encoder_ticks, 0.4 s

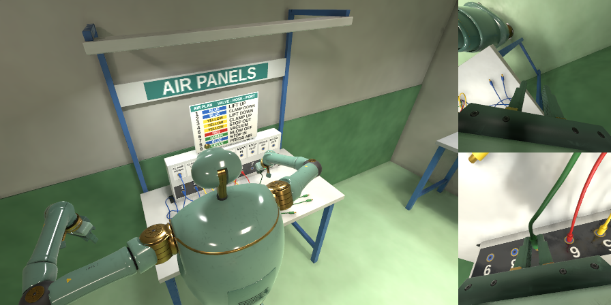R joints 72 71 -81 90 83 -55 42, 557 -468 112, 51 -1 -86, 4 100 1, 13. L joints 83 106 -68 114 137 -105 3, 327 499 277, 15 -14 -98, 65 76 -1, 31. Torso joints 338. Base. Camera -472 201 1079, 76 -33 -55, -43 -90 -4
2869,2861,1122,3071,2990,1426,2532,13,2996,3249,1279,3349,3607,849,2084,31,338,0,0,2048

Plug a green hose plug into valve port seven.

2913,2731,1135,2867,3141,1304,2409,0,2996,3249,1279,3349,3607,849,2084,31,338,0,0,2048
